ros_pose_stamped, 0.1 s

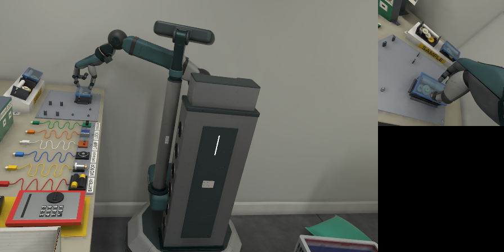R 152 503 846, 1 4 -100, 21 98 4, 19, tips 15 22 124, 15 69 125, 6 44 74. Base. Camera -1112 365 1290, 88 -23 -41, -18 -97 16
pose: {position: {x: 0.1519, y: 0.5027, z: 0.8460}, orientation: {x: 0.105, y: 0.994, z: 0.020, w: 0.002}}
gripper: {position: 0.0191}
thumb: {thumb_x: 0.0151, thumb_y: 0.0222, thumb_z: 0.1243}
index: {index_x: 0.0152, index_y: 0.0691, index_z: 0.1249}
middle: {middle_x: 0.0062, middle_y: 0.0436, middle_z: 0.0738}
base: {forward: 0.0000, left: 0.0000, turn_left: 0.000}

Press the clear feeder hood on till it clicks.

pose: {position: {x: 0.1517, y: 0.5028, z: 0.8460}, orientation: {x: 0.106, y: 0.994, z: 0.020, w: 0.002}}
gripper: {position: 0.0155}
thumb: {thumb_x: 0.0152, thumb_y: 0.0239, thumb_z: 0.1237}
index: {index_x: 0.0153, index_y: 0.0680, index_z: 0.1249}
middle: {middle_x: 0.0062, middle_y: 0.0436, middle_z: 0.0746}
base: {forward: 0.0001, left: 0.0000, turn_left: 0.000}
